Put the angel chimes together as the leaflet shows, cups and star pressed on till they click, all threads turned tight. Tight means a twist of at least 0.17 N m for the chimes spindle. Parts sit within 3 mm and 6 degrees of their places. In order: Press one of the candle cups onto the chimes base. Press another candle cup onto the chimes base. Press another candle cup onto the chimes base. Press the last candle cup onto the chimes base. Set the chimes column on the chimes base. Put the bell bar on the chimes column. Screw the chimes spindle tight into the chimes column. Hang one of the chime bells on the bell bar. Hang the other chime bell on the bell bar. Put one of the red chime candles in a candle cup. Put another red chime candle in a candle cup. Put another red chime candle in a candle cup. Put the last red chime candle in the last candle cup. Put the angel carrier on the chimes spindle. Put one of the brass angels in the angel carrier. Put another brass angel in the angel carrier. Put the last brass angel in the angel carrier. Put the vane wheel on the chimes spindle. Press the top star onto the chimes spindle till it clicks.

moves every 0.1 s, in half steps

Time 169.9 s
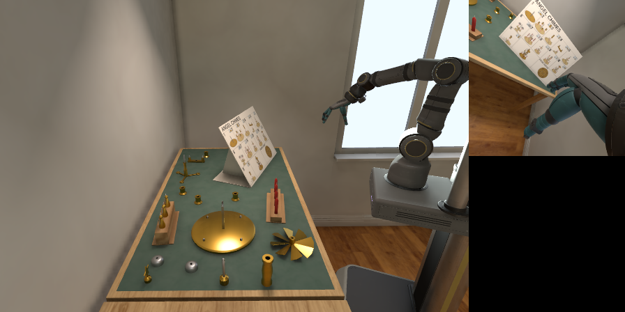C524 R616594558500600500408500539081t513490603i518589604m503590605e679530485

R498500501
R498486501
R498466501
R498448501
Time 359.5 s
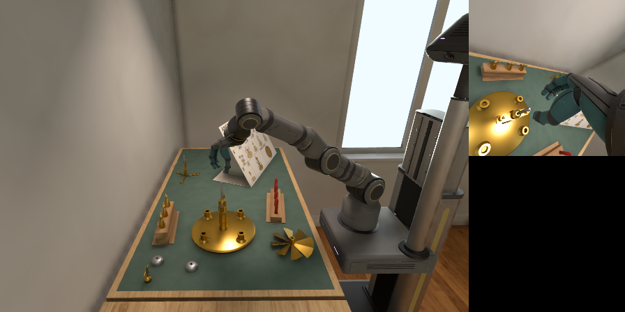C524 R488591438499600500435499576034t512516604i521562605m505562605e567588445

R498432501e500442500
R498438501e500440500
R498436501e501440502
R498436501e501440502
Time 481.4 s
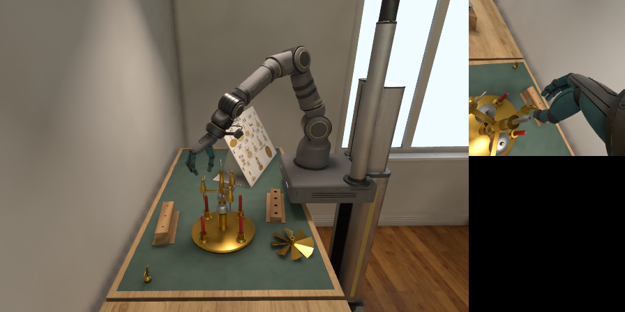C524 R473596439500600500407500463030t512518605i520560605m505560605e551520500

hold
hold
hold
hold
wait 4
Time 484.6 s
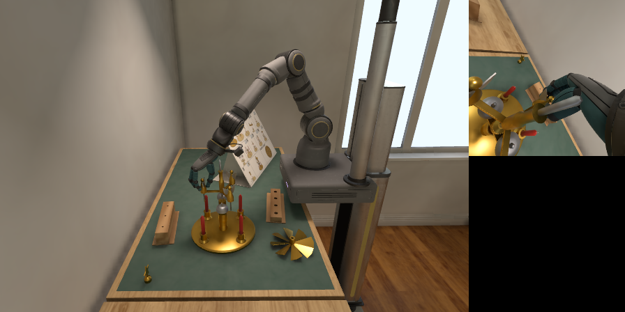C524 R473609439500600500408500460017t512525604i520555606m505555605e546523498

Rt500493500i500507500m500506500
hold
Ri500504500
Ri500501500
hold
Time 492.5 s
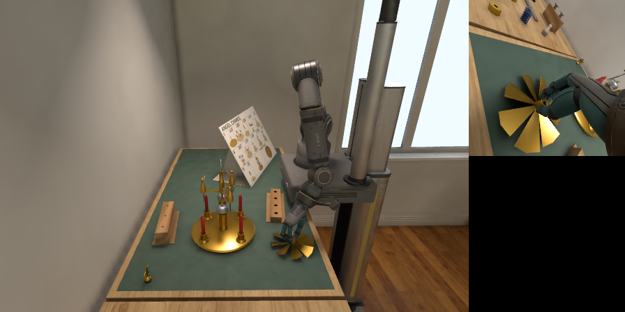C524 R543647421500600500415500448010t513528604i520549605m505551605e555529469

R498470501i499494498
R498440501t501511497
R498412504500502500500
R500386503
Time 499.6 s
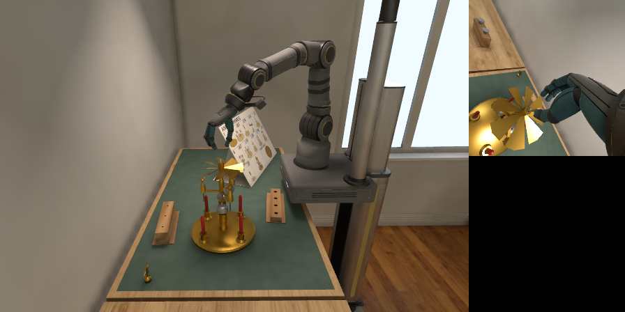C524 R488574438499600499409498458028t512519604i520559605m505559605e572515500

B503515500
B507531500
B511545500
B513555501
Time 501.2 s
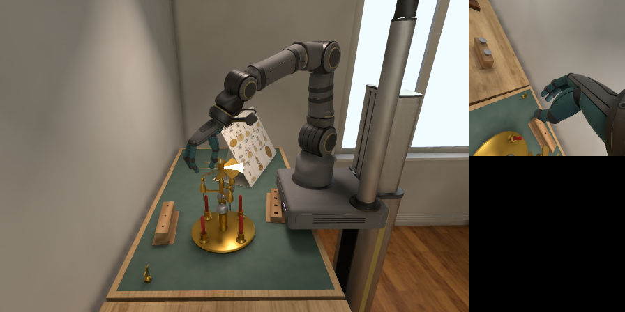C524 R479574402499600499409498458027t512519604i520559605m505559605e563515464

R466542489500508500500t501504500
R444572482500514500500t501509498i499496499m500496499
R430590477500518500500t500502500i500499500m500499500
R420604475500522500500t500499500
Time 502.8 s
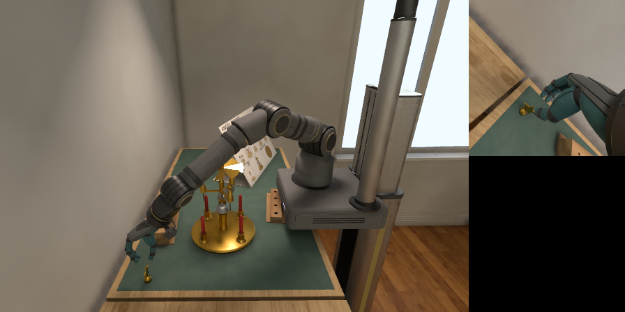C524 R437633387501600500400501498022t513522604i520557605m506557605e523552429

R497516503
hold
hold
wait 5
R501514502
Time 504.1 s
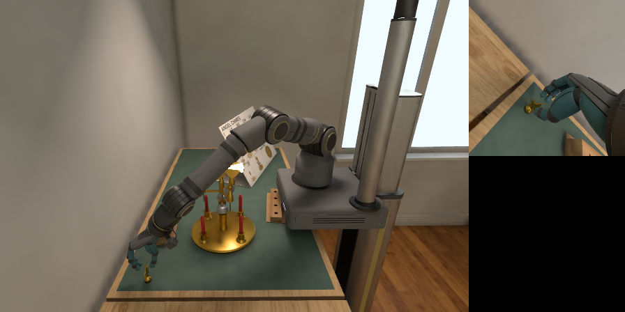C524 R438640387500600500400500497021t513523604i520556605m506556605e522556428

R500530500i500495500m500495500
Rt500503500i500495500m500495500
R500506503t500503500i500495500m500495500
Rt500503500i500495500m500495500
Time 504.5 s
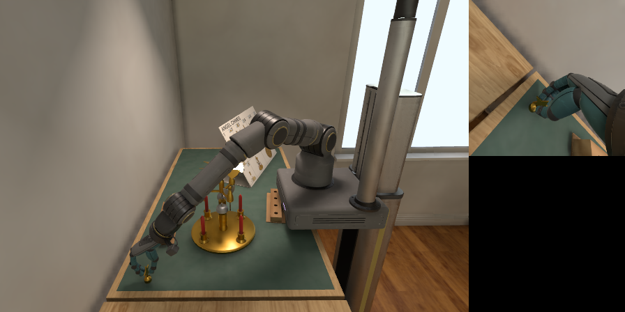C524 R438644387500600500400500497011t513527604i520550606m506550605e522559427

R500500503t500503500i500494500m500495500
Rt500503501i500494500m500495500
Rt500504501i500495500m500495500
Rt500505500
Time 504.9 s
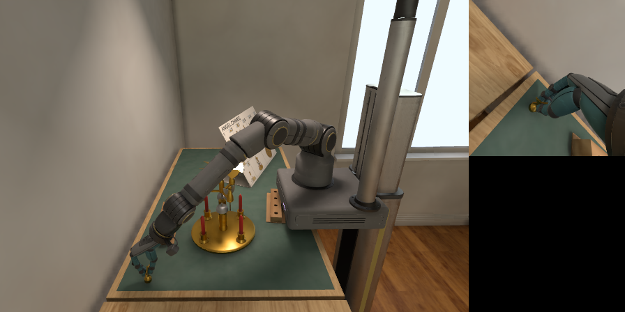C524 R438644387500600500400500497002t513530605i521544606m506544606e522559427

Rt500506498i499496498m500497498
R501490502t502520491i496489495m499491494
R501472502t504532482i495483492m498484490
R501444502t505536477i494481490m497482488
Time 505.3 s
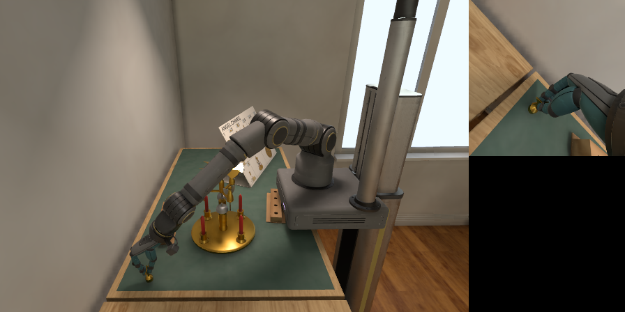C524 R438643387500600500400500497000t513533604i519543605m506542605e522558427

R500414503500502503500t505535478i495480489
R501390504
R505370506500502503500
R510360512500502503500
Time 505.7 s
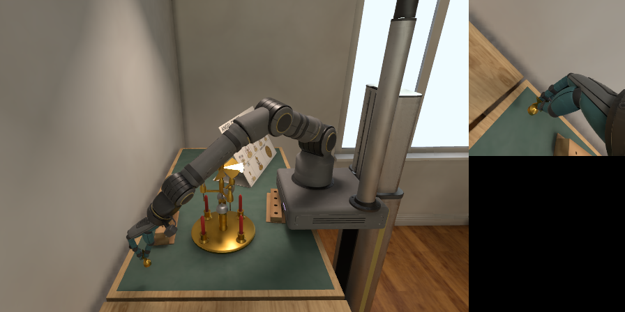C524 R438628387499600500400499498000t513533604i520542605m505542605e525549430

R521358522500502503500
R532362536501502504500
R546368547
R558380561501502504500
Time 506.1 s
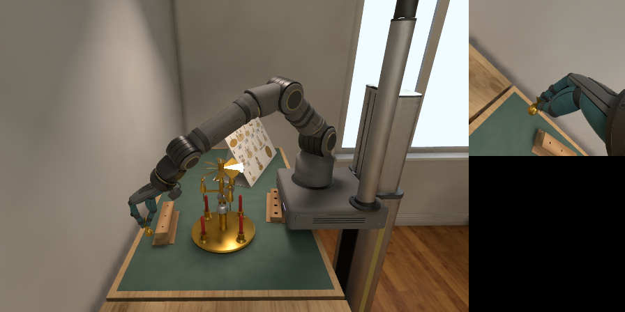C524 R442605392496600500400496499000t513533604i520542605m505542605e533535436

R569392575
R578408583500502503500
R586420590500502503500
R591430596
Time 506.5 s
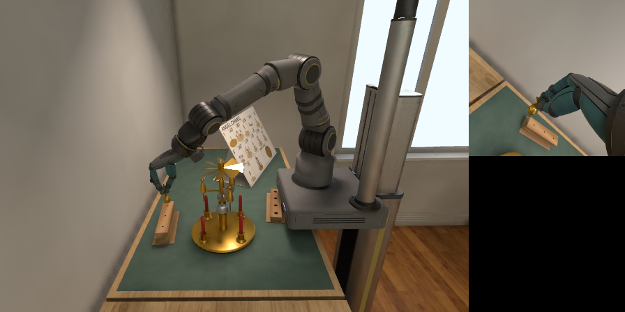C524 R454589404494600499400494500000t513533604i520542605m505542605e547522448

R593436597501504502500
R594440599501504502500
R594442599501504502500
R593442597501502502500
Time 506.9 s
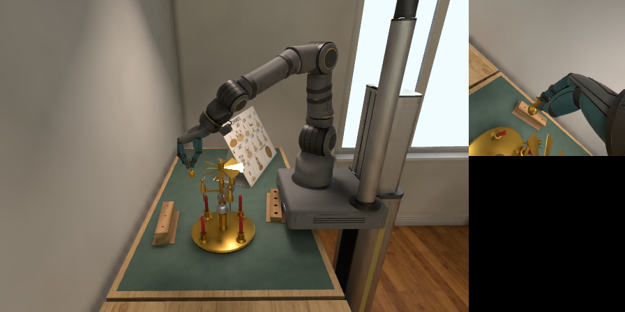C524 R469578420492600500400492502000t513533604i520542605m505542605e563515465

R587444594501502502500
R580454585501502502500
R567472572501502502500
R551492556
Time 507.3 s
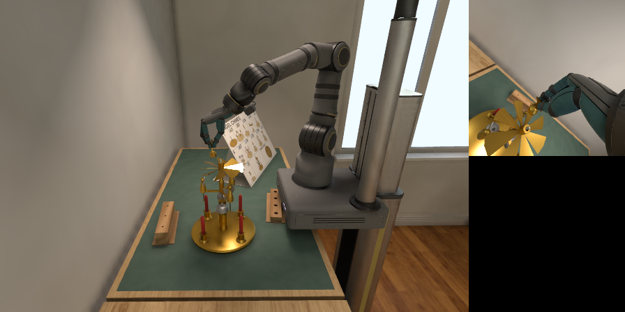C524 R483570434490600500400490503000t513533604i520542605m505542605e578517481

R532514536
R515522519
R504520507
hold
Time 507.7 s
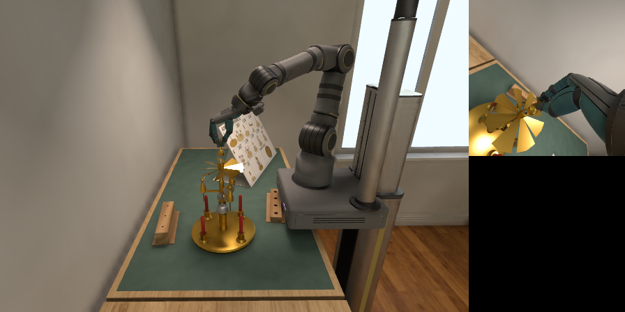C524 R487573438490600500401490503000t513533604i520542605m505542605e582519485

hold
hold
hold
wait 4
R500506500498504504500
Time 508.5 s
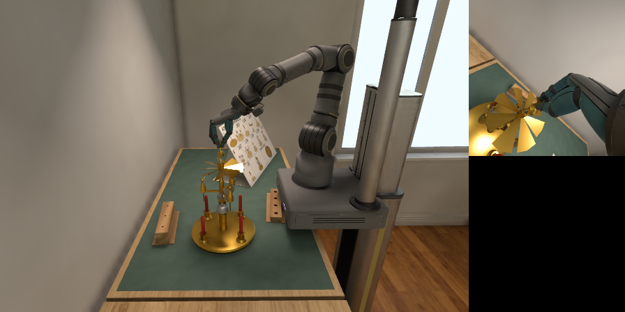C524 R487573438491600500400491503000t513533604i520542605m505542605e582518484

R502512499496506508500
R502516499
R499516498497502505500
R497514500
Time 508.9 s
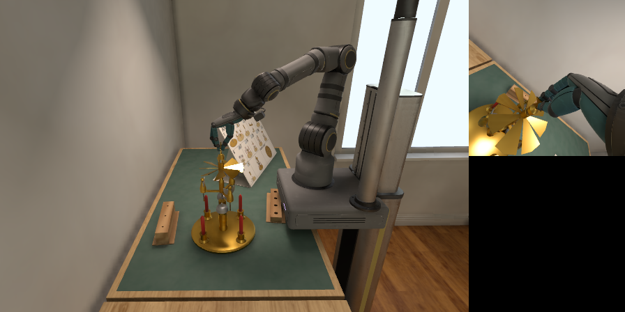C524 R488576438487599499401487506000t513533604i520542605m505542605e583519484

R498512501
hold
hold
R498500501
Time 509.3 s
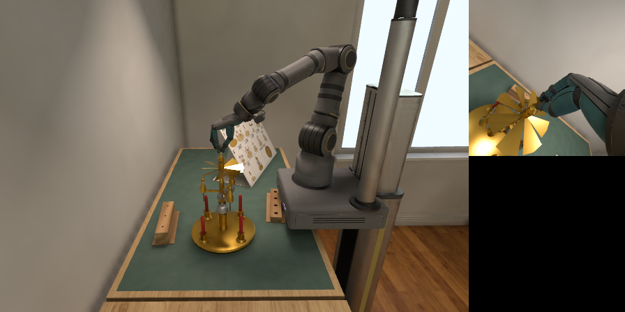C524 R488577438486599499401487505000t513533604i520542605m505542605e583519484

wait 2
R497508500
R497516500
R497522500
R498522501
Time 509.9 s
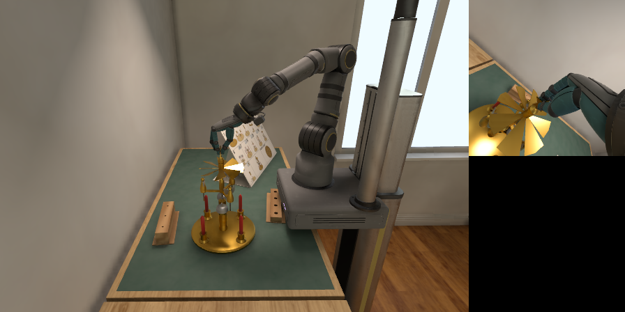C524 R487578438486599498401486505000t513533604i520542605m505542605e583518483

R500526503
R500530503t505533479m498482488
R498534501t506534478
R497536503
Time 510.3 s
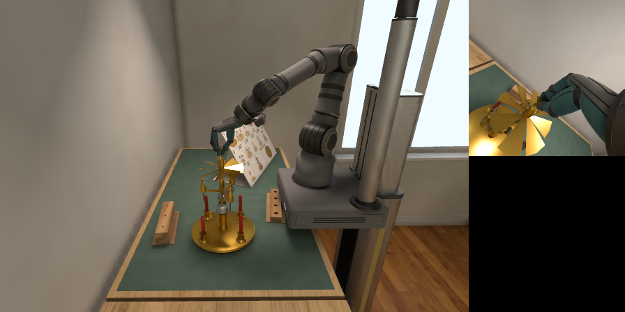C524 R488579438485599498401485505000t513534603i520542605m505542605e583518483

hold
hold
R498518504
R498508504
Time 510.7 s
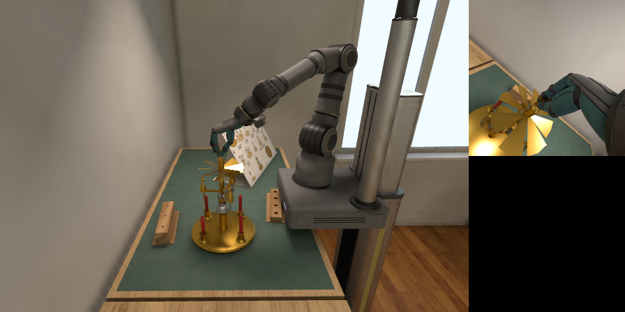C524 R487580437485599498401485505000t513534603i520543606m505543605e583518482

R498498504
R500490503
R500486503
R498484501
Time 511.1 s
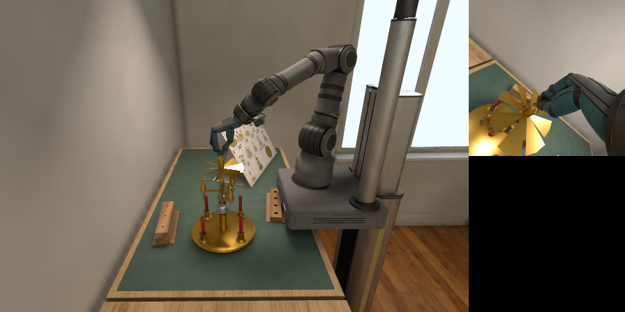C524 R488579438486599499401487505000t513534603i520543606m505543605e583519483

hold
hold
hold
hold
R498504501500498500500t504529484i495483491m498484490
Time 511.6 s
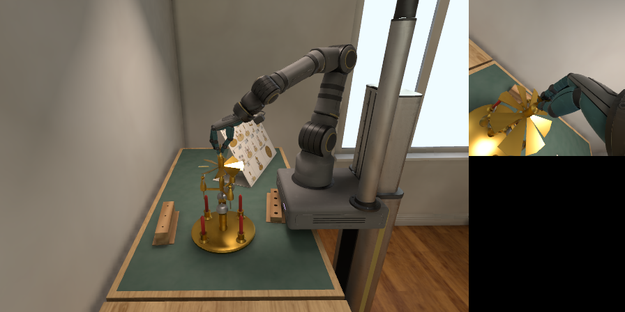C524 R487578438487599499401487505000t513534603i520543606m505543605e583518483

R497508503500494500500t503523489i496486494m499487493
R497510503t502519492i497488495m499489494
Rt502517493i497489496m499490495
Rt502516494i497491497m501492496
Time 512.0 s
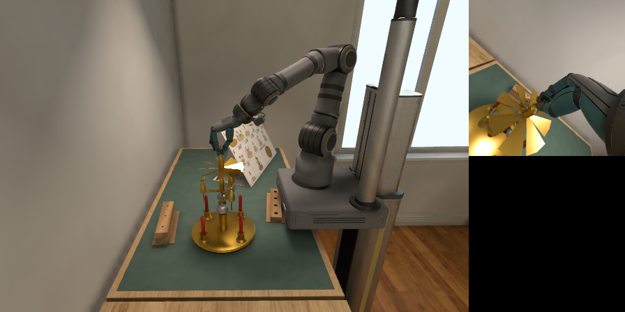C524 R487579438486599498401487503000t513532604i522542605m503543605e583518483

Rt502515494i496493497
Rt502514495i498494497m500493496
Rt502514495i498495498m498494496
Rt502514495i499496498
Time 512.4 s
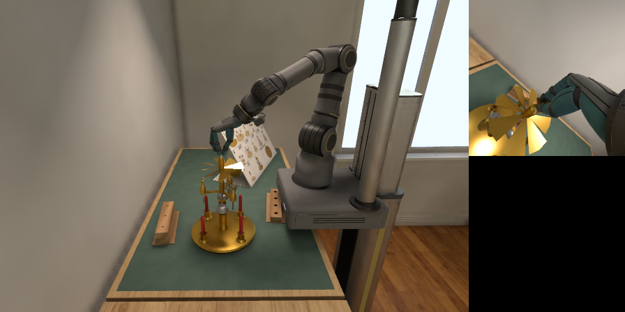C524 R487579438487599498401487503000t512531604i520541605m505543605e583518483

Ri499497499m499494497
Rt503513496
Rm500494497
hold
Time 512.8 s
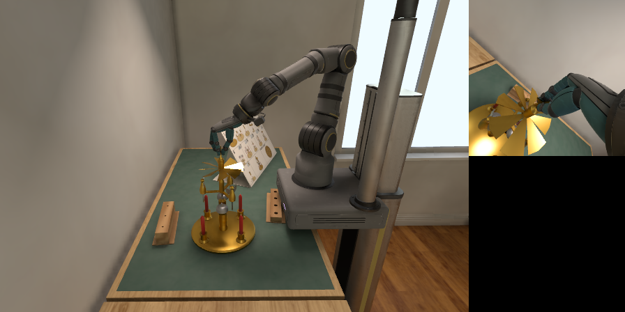C524 R487579438487599498401487503000t512531605i520542605m505543606e583518483

hold
R497498500500506500500
R497498500500512500500
R497498500500518500500
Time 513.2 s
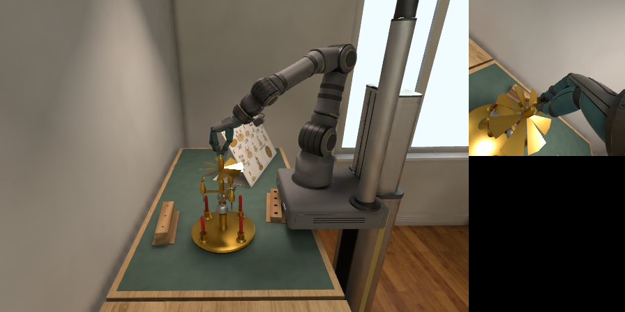C524 R487579438487599499401487507000t513532605i520542605m505543606e583518482

R497498500500520500500
hold
R496498501500508500500
hold
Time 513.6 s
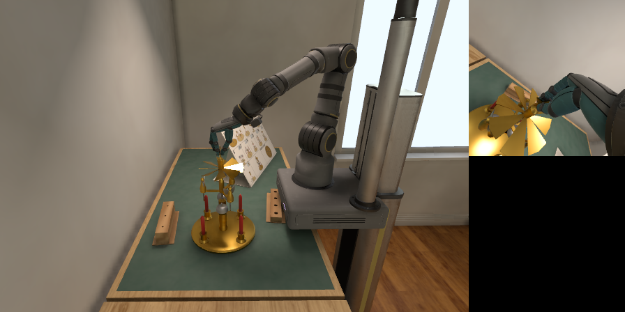C524 R487579437486599500402487514000t513532605i520542606m505543606e582517480

hold
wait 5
R500498503500496500500e499502511
R501498504500494500500
hold
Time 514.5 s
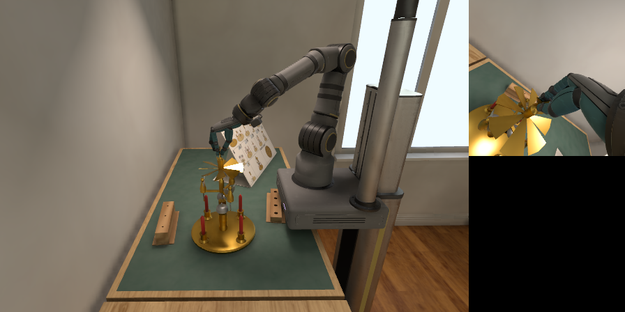C524 R487579438487599500402487513000t513532605i520542606m505543606e582518481

Rt502510497i499497499m500495498
Rt501503499i500499500m500498499
Rt500499500i500501500m500501500
Rt500499500
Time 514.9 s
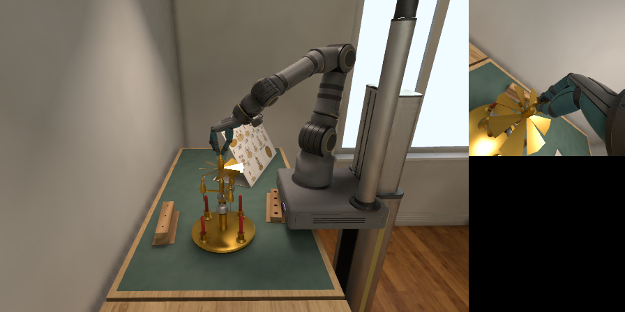C524 R487579438487599500402487512000t513530605i520543606m506544606e582518482

Rt500498500i500502501m500502500
R498500501t500498500i500504501m500503500
Rt500495499i501509500m500507499
Rt500492500i500516501m500510500
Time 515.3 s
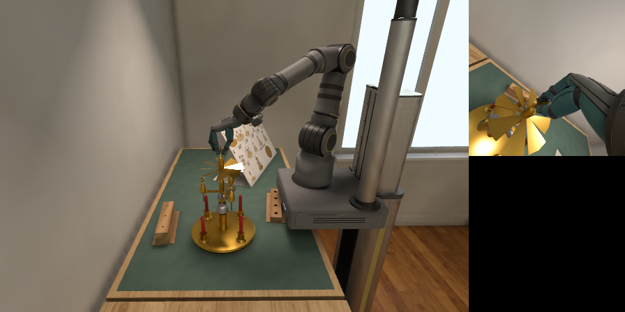C524 R487579438486599500402487512006t512527605i520545606m506547606e582518482

Rt500494500i500512499m500508500
Rt500498500i500506499
hold
hold
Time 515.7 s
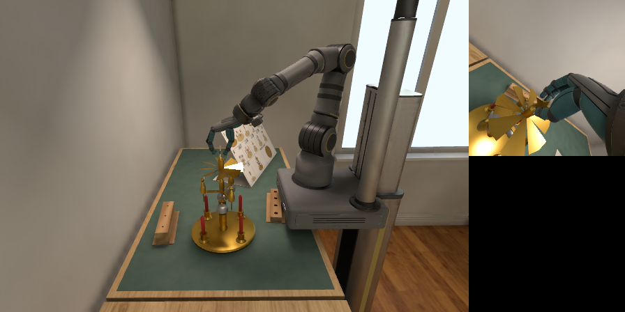C524 R487579438486599500402487512021t512522605i520555605m506555606e582518482

hold
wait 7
R498484501
R498466501
R502440499
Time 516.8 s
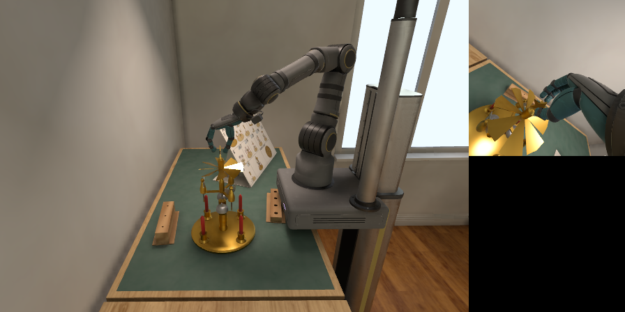C524 R487576438487599500402487512020t512522605i520555605m506555606e582518482

R511424494t500498500i500503500m500503500
R531422475t500492500i500508500m500508500
R556430454t500487500i500513500m500513500
R574446439t500484500i500516500m500516500
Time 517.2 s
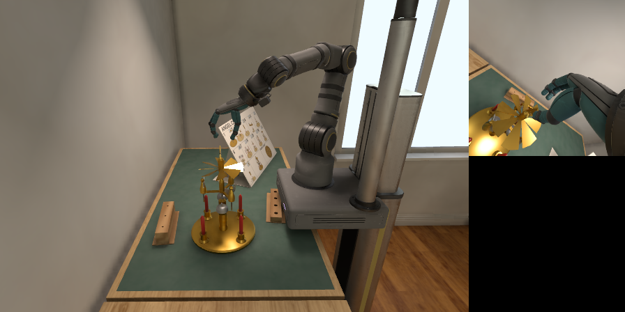C524 R493564433486599500402486512040t512513605i520566605m506566606e584519484

R582460433t500487500i500513500m500513500
R578474434i500507500
R567488443
R548510458
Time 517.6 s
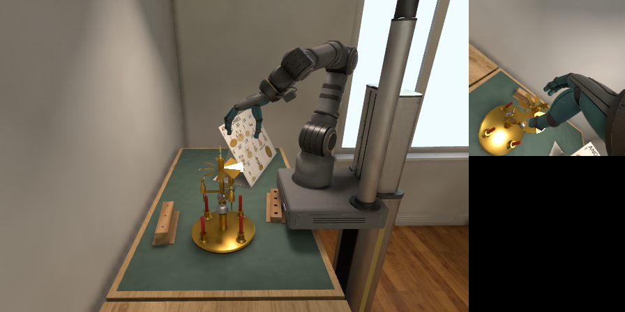C524 R505560423486599500402486512060t512503605i520575605m506576606e586520485

R529526476e495500504
R512526490
R503516497
hold
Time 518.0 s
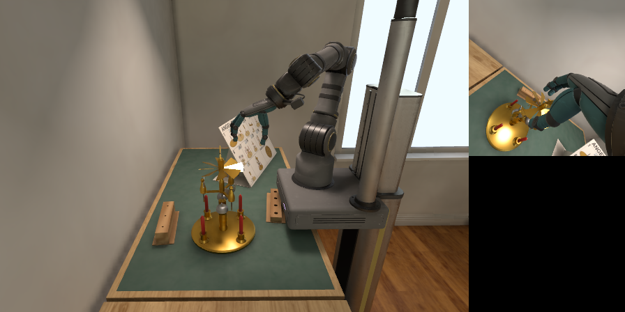C524 R508563420486599500402487512060t512503605i520575605m506576606e585519485

hold
hold
R483500514t500502500i500497500m500497500
R466502528t500508500i500492500m500492500
R446504547t500511500i500488500m500488500
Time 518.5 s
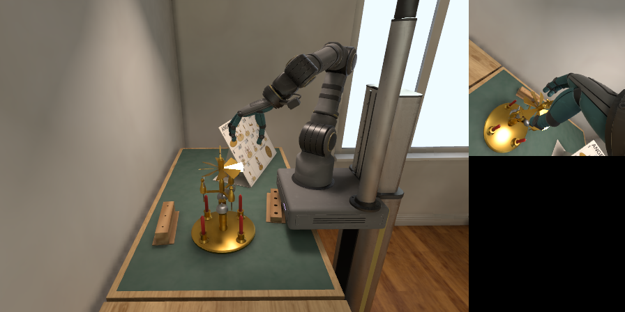C524 R505563423487599500402487512050t512507605i520570605m506571606e585520485

R430506560t500511500i500488500m500488500
R421508567500502500500t500510500i500488500m500487500
R421512567t500510500i500494500m500494500
R429520558t500503500i500499500m500498499
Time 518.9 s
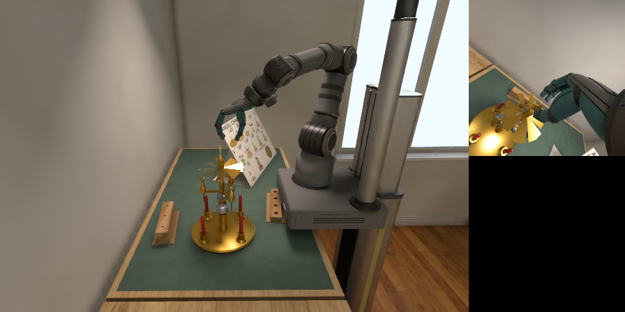C524 R493565433487599500402487512026t512519605i520558606m506558606e585519485

R444528548t501504499i499496499m500496499
R461534532t500502500i500498500m500498500
R480534519t500502500i500499500m500499500
R491524508t500506499i500498500m500498499
